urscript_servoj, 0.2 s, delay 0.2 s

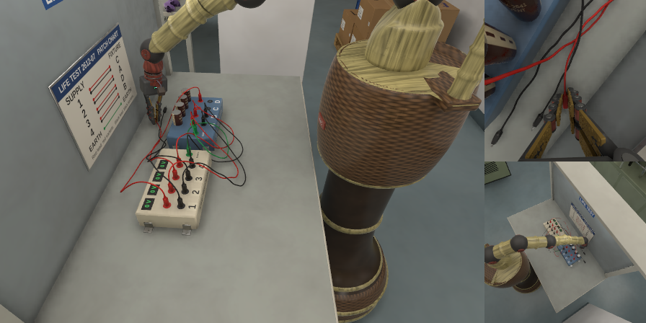R joints 23 70 38 20 5 43 35, 778 -306 23, 16 -1 -99, 87 48 13, 11. Torso joints 409. Base. Camera 522 748 730, -7 -73 -68, -100 9 0
servoj([0.4075, 1.2272, 0.6575, 0.3555, 0.0806, 0.7471, 0.6077])
rq_move(234)
set_torso([0.409])
set_base([0.000, 0.000, 0.0000])

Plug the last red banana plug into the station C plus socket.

servoj([0.4110, 1.0075, 0.7484, 0.4716, 0.0812, 0.7590, 0.6046])
rq_move(255)
set_base([0.000, 0.000, -0.0002])
